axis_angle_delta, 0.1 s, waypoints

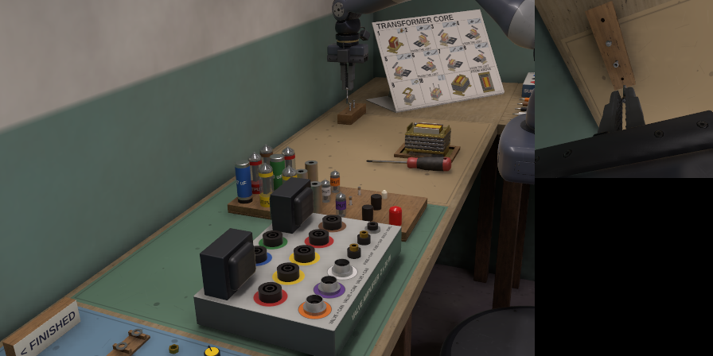R 645 -221 915, 1 0 -100, -100 0 -1, 8. Base. Camera 28 1426 1329, 45 -81 -37, -89 -46 -7

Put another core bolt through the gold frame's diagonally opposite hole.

position: -7.7 3.9 5.0; rotation: -0.17 0.98 0.02 0.4; gripper: 0.0
base: 0.0 0.0 0.0
